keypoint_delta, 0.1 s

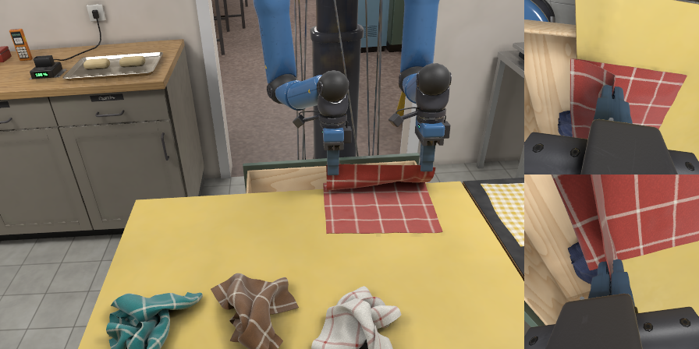R 139 672 1052, -1 99 -15, -8 -15 -99, 6. L 373 660 1023, 0 99 -14, -8 -14 -99, 2. Base. Camera 1547, -4 54 84, 100 7 0

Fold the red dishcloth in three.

R498509483502501519501504510 L499513481500504519500501510 B500500500
